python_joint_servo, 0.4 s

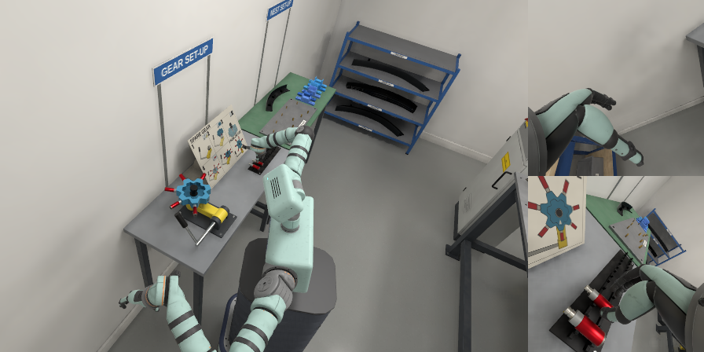R joints 74 126 -110 107 -136 73 -80, 203 -689 54, 0 1 -100, -34 -94 -1, 31, tips 13 18 104, 18 61 105, 3 61 105. L joints 54 91 -22 118 108 -95 73, 477 332 245, 0 0 -100, -100 0 0, 81, tips 13 10 103, 18 -89 104, 3 -89 105. Torso joints 231. Base. Camera 199 738 1301, -2 -72 -69, -98 -12 15
right.servo_j([1.294, 2.208, -1.919, 1.872, -2.367, 1.266, -1.391])
right.gripper.move(0.031)
right.move_thumb(0.013, 0.018, 0.104)
right.move_index(0.018, 0.061, 0.105)
right.move_middle(0.003, 0.061, 0.105)
left.servo_j([0.943, 1.582, -0.387, 2.066, 1.881, -1.657, 1.277])
left.gripper.move(0.081)
left.move_thumb(0.013, 0.010, 0.103)
left.move_index(0.018, -0.089, 0.104)
left.move_middle(0.003, -0.089, 0.105)
torso.move(0.231)
base.move(0.000, 0.000, 0.000)

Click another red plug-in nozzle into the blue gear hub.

right.servo_j([1.273, 2.148, -1.979, 1.852, -2.379, 1.191, -1.286])
right.gripper.move(0.030)
right.move_index(0.018, 0.060, 0.105)
right.move_middle(0.003, 0.062, 0.105)
left.servo_j([0.942, 1.584, -0.386, 2.067, 1.881, -1.656, 1.277])
base.move(0.000, 0.000, -0.001)
